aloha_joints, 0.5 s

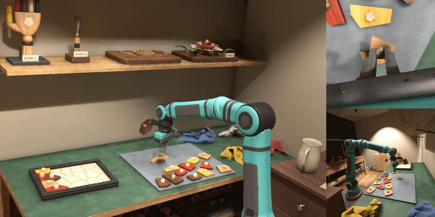R joints -1 8 102 0 70 -18, 720 15 93, -1 -1 -100, -34 94 0, 17. Camera -676 1107 896, 76 -58 -30, -58 -81 10
[-0.025, 0.138, 1.779, -0.007, 1.226, -0.322, 0.15]

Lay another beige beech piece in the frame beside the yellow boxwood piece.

[-0.221, 0.243, 1.642, 0.005, 1.255, -0.097, 0.00]
